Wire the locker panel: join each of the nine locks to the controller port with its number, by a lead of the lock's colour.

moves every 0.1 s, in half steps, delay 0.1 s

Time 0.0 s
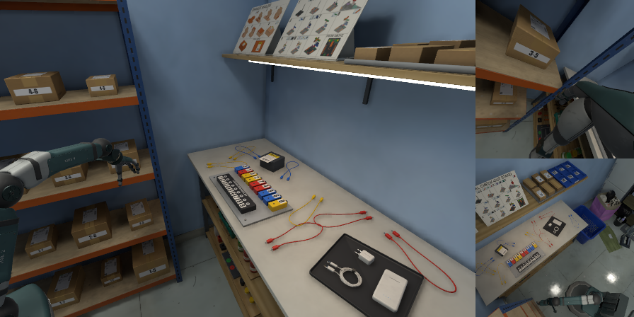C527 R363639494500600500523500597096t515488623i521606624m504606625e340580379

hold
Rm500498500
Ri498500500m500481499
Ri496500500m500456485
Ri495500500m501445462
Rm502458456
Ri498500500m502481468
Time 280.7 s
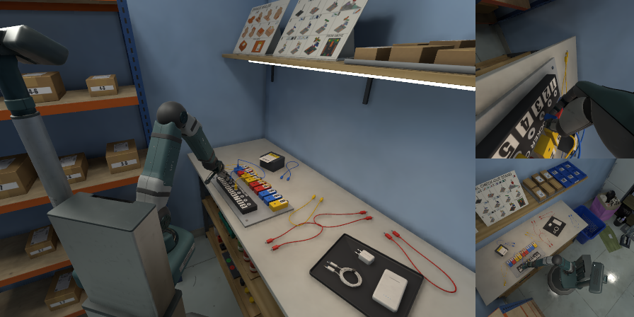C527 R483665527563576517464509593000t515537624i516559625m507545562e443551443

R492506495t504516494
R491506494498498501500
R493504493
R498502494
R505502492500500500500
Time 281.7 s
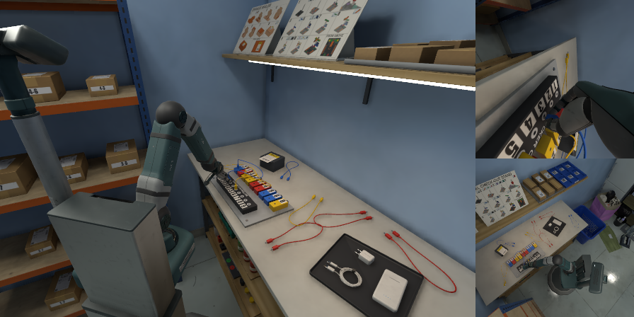C527 R482665526563576517463509593000t515538624i516560625m507545562e442550442

R502506503
R502506503
hold
R503504501
hold
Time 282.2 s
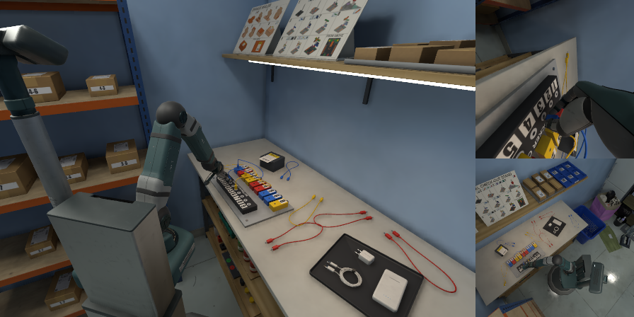C527 R482666526563576517463509593000t514538624i516560625m507545562e443550442

hold
R503494501
R503486501
R503486501500504504500t504513496i502487496
R503490501501508509500t503508498i501492498
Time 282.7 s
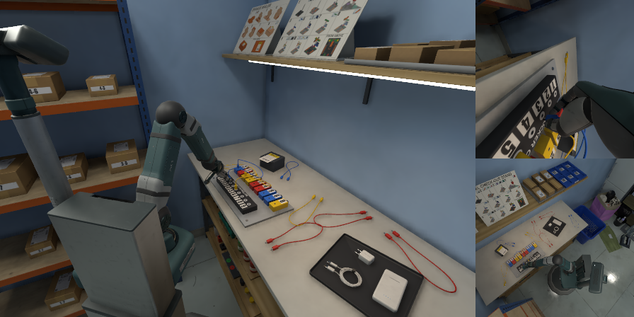C527 R482664526563576517463510592000t514538624i516560625m507545562e442550441

R504496502500510512500t502506498i500493498
R504498502500510512500
R503498501502510511500
R503498501502510511500
R501498502501510509500
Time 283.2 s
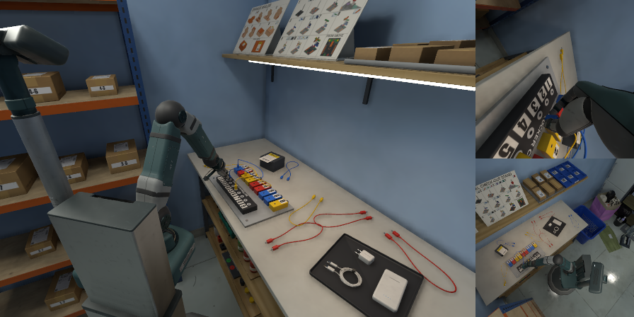C527 R483663526557581512470506595001t515537624i516560625m507545562e442549440

R501500502501510509500
R503500501500510512500
R503500501500510512500
R503498501501510509500
R504498502501510509500
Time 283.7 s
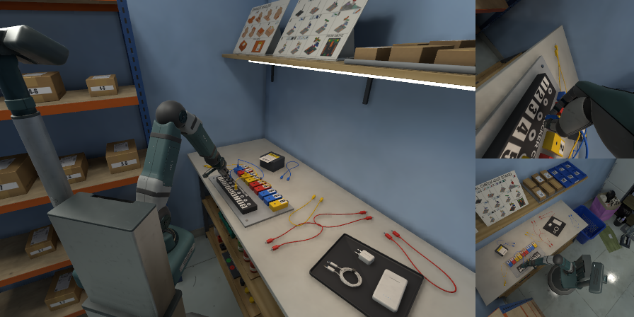C527 R483663527549587507480503598001t515537624i516560625m507545562e443550441

R504498502502512511500
R503500501502512511500
R503500501501510509500
R503498501501510509500
R503498501499510510500
